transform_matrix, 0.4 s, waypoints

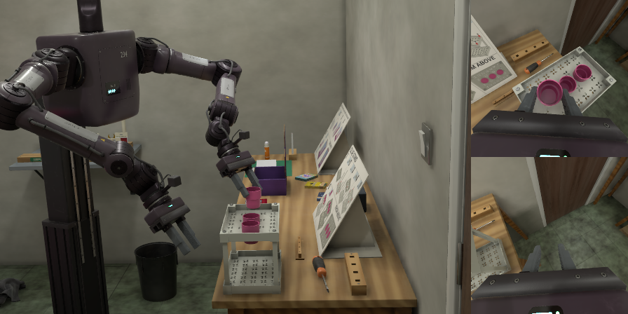R 548 -321 215, 64 -4 -77, -6 -100 0, 34. L 531 75 241, 61 -20 -77, -32 -95 0, 48. Base. Camera 1325 -1576 787, -44 87 -23, 90 44 -5
right matrix: 0.767 -0.063 0.639 0.548 -0.049 -0.998 -0.040 -0.321 0.640 -0.001 -0.769 0.215; gripper: 0.034
left matrix: 0.730 -0.315 0.607 0.531 -0.245 -0.949 -0.199 0.075 0.638 -0.003 -0.770 0.241; gripper: 0.048
base: 0.000 0.000 0.000

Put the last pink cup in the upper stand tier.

right matrix: 0.767 -0.063 0.639 0.547 -0.048 -0.998 -0.041 -0.321 0.640 0.000 -0.768 0.215
left matrix: 0.725 -0.315 0.612 0.529 -0.243 -0.949 -0.201 0.075 0.644 -0.003 -0.765 0.233; gripper: 0.045
